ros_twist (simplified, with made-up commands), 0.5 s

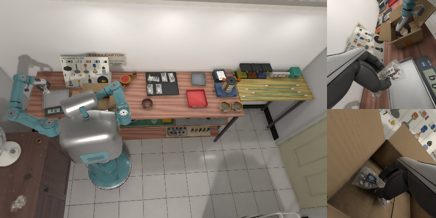R 418 41 37, 0 0 -100, 99 -15 0, 19, tips 16 27 124, 22 61 126, 4 61 126. L 512 359 223, -1 0 -100, -35 93 0, 24, tips 16 -25 124, 21 -62 125, 4 -64 125. Base. Camera -638 -240 1734, 46 -19 -87, -22 -97 10

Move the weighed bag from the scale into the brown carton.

right_twist: {linear: {x: -0.001, y: -0.001, z: -0.022}, angular: {x: 0.00, y: 0.00, z: 0.00}}
right_gripper: {position: 0.004}
right_thumb: {thumb_x: 0.000, thumb_y: 0.000, thumb_z: 0.000}
right_index: {index_x: 0.000, index_y: 0.000, index_z: 0.000}
right_middle: {middle_x: 0.000, middle_y: 0.000, middle_z: 0.000}
left_twist: {linear: {x: 0.024, y: 0.017, z: -0.161}, angular: {x: 0.00, y: -0.01, z: 0.00}}
left_gripper: {position: 0.009}
left_thumb: {thumb_x: 0.000, thumb_y: 0.000, thumb_z: 0.000}
left_index: {index_x: 0.000, index_y: 0.000, index_z: 0.000}
left_middle: {middle_x: 0.000, middle_y: 0.000, middle_z: 0.000}
cmd_vel: {linear: {x: 0.000, y: 0.000}, angular: {z: 0.000}}
